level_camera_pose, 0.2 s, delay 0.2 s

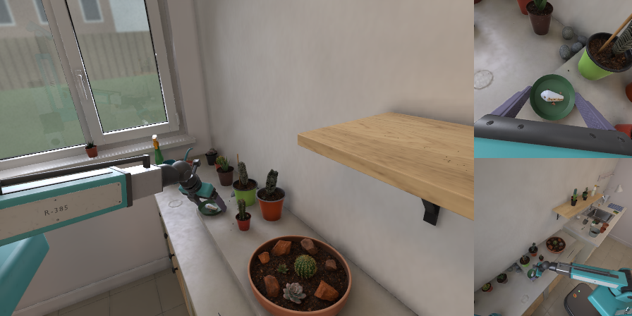R -156 586 943, 24 84 49, 90 0 -44, 110. Camera 606, -3 37 93, 100 8 0
R461646486524584549590500456110

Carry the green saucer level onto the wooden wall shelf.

R461642485524584549590500456108
